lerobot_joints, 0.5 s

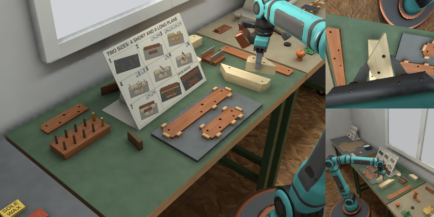R joints 64 -16 113 0 83 -56, 246 -386 978, 0 -1 -100, 14 99 -1, 55. Base. Camera 340 978 1730, 17 -79 -60, -98 -20 -1
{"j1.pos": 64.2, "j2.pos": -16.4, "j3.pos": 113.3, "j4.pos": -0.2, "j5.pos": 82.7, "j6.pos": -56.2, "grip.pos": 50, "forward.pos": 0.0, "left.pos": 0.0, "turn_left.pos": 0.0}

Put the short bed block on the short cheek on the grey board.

{"j1.pos": 48.8, "j2.pos": -23.0, "j3.pos": 118.2, "j4.pos": 0.2, "j5.pos": 84.9, "j6.pos": -67.9, "grip.pos": 41, "forward.pos": -0.1, "left.pos": 0.0, "turn_left.pos": 0.0}
